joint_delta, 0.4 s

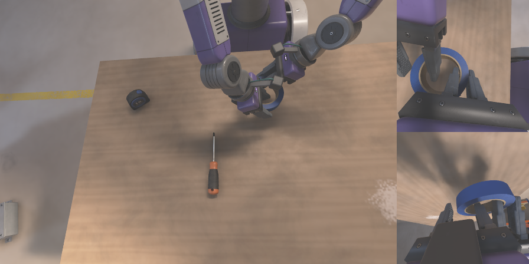R joints 1 75 0 66 23 42 71, 566 -1 554, 0 58 -82, -100 0 0, 50. L joints 1 65 0 94 36 26 56, 478 -2 555, 0 -57 -82, -100 0 0, 21. Torso joints 12. Camera 824 -125 1122, -30 -12 -95, -2 99 -12

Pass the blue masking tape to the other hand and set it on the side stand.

R500500500500500500500450 L501499501501500499499479
